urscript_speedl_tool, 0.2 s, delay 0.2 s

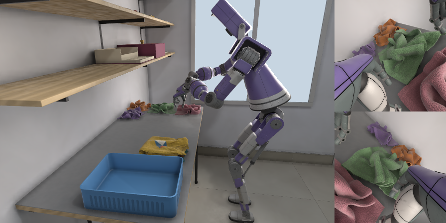R 106 493 1793, 0 100 0, -100 0 -7, 27, tips 15 17 125, 15 76 125, 6 44 74, -10 40 66. L 76 493 1600, 0 100 0, 93 0 -37, 27, tips 15 -18 124, 15 -76 125, 7 -43 74, -10 -40 66. Base. Camera 569, -1 32 95, 100 3 0

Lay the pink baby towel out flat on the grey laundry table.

speedl(in_tool([0.007, -0.003, 0.068, -0.04, 0.01, 0.11]), a=5) # right
rq_move(185) # right
set_thumb([0.000, 0.000, 0.000]) # right
set_index([0.000, 0.000, 0.000]) # right
set_middle([0.000, 0.000, 0.000]) # right
set_ring([0.000, 0.000, 0.000]) # right
speedl(in_tool([0.022, 0.002, 0.071, 0.03, -0.03, -0.11]), a=5) # left
rq_move(185) # left
set_thumb([0.000, 0.000, 0.000]) # left
set_index([0.000, 0.000, 0.000]) # left
set_middle([0.000, 0.000, 0.000]) # left
set_ring([0.000, 0.000, 0.000]) # left
set_base([0.000, 0.000, 0.00])
